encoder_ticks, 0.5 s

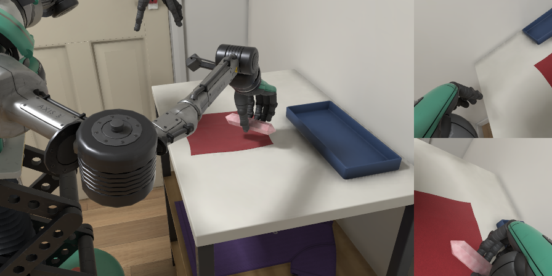R joints 79 54 -68 103 78 -55 0, 569 -137 61, 4 4 -100, 70 71 5, 20, tips 15 27 124, 20 62 125, 4 62 125, -13 60 121, -28 59 110. L joints 81 67 -43 133 70 -97 56, 451 211 218, 0 0 -100, -100 0 0, 96, tips 15 12 123, 21 -106 124, 4 -106 125, -12 -107 122, -28 -104 102. Torso joints 180. Base. Camera 229 -871 490, 27 82 -50, 94 -33 -3
2945,2668,1269,3222,2930,1419,2050,20,15,27,124,20,62,125,4,62,125,-13,60,121,-28,59,110,2974,2811,1556,3562,2847,943,2687,96,15,12,123,21,-106,124,4,-106,125,-12,-107,122,-28,-104,102,180,0,0,2048

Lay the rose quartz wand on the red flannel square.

2948,2601,1244,3298,2651,1319,2483,6,15,39,121,21,55,123,4,60,124,-13,58,121,-28,59,110,2974,2811,1556,3563,2848,944,2687,96,15,12,123,21,-106,124,4,-106,125,-12,-107,122,-28,-104,102,180,0,0,2048
